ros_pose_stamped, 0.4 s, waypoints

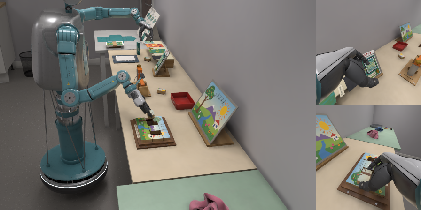R 454 -490 74, 57 -1 -82, -3 -100 -1, 29, tips 15 17 124, 15 76 125, 6 44 63. L 556 271 231, -19 -54 -82, -94 34 -1, 35, tips 15 -12 124, 15 -81 125, 6 -43 74. Base. Camera 208 -1835 842, 18 86 -47, 98 -19 3
right_pose: {position: {x: 0.4544, y: -0.4903, z: 0.0739}, orientation: {x: -0.954, y: 0.015, z: -0.298, w: 0.000}}
right_gripper: {position: 0.0285}
right_thumb: {thumb_x: 0.0152, thumb_y: 0.0167, thumb_z: 0.1242}
right_index: {index_x: 0.0148, index_y: 0.0762, index_z: 0.1253}
right_middle: {middle_x: 0.0064, middle_y: 0.0443, middle_z: 0.0629}
left_pose: {position: {x: 0.5562, y: 0.2710, z: 0.2311}, orientation: {x: 0.548, y: -0.780, z: 0.176, w: 0.246}}
left_gripper: {position: 0.0347}
left_thumb: {thumb_x: 0.0149, thumb_y: -0.0123, thumb_z: 0.1241}
left_index: {index_x: 0.0152, index_y: -0.0809, index_z: 0.1253}
left_middle: {middle_x: 0.0062, middle_y: -0.0431, middle_z: 0.0741}
base: {forward: 0.0000, left: 0.0000, turn_left: 0.000}

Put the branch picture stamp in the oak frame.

right_pose: {position: {x: 0.4472, y: -0.4925, z: 0.0686}, orientation: {x: -0.955, y: 0.000, z: -0.298, w: 0.006}}
right_gripper: {position: 0.0132}
right_thumb: {thumb_x: 0.0162, thumb_y: 0.0332, thumb_z: 0.1213}
right_index: {index_x: 0.0164, index_y: 0.0596, index_z: 0.1225}
right_middle: {middle_x: 0.0064, middle_y: 0.0446, middle_z: 0.0628}
left_pose: {position: {x: 0.5565, y: 0.2711, z: 0.2308}, orientation: {x: 0.548, y: -0.780, z: 0.175, w: 0.246}}
left_gripper: {position: 0.0344}
left_thumb: {thumb_x: 0.0153, thumb_y: -0.0121, thumb_z: 0.1241}
left_index: {index_x: 0.0152, index_y: -0.0808, index_z: 0.1253}
left_middle: {middle_x: 0.0062, middle_y: -0.0431, middle_z: 0.0742}
base: {forward: 0.0000, left: -0.0001, turn_left: 0.000}
